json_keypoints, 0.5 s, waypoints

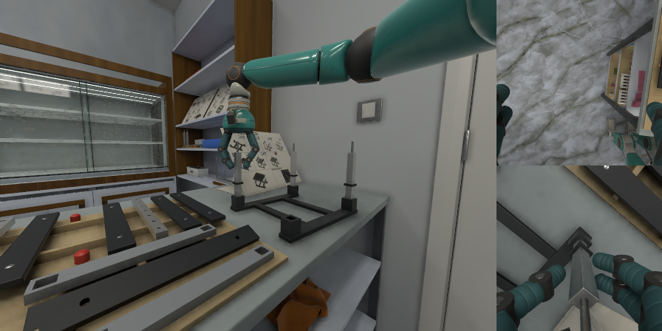R 535 -404 139, 2 0 -100, 82 58 1, 25, tips 0 -22 146, 12 21 146, -12 21 146. L 510 464 355, 26 0 -97, -1 -100 0, 126, tips 0 75 145, 12 -74 147, -12 -74 147. Base. Head -46 6. Camera 168 -66 182, 69 -71 -10, -72 -70 0
{"right": {"points": [532.7, -403.8, 258.8, 516.2, -417.1, 138.5, 553.3, -390.8, 139.1], "thumb": [0.0, -21.9, 145.7], "index": [11.5, 20.6, 146.5], "middle": [-11.5, 20.8, 146.4]}, "left": {"points": [478.2, 464.4, 470.4, 508.9, 391.4, 354.3, 510.4, 537.5, 354.8], "thumb": [0.0, 75.1, 145.5], "index": [11.5, -74.1, 146.5], "middle": [-11.5, -74.1, 146.5]}, "base": [0.0, 0.0, 0.000], "head": [-0.800, 0.100]}

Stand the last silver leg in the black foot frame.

{"right": {"points": [532.7, -403.8, 318.8, 516.0, -417.2, 198.5, 553.5, -390.7, 199.1], "thumb": [0.0, -21.8, 145.8], "index": [11.5, 20.7, 146.4], "middle": [-11.5, 21.2, 146.3]}, "left": {"points": [477.8, 465.5, 470.0, 509.1, 392.1, 354.3, 509.9, 538.2, 354.2]}, "base": [-0.5, 0.4, 0.000], "head": [-0.800, 0.102]}
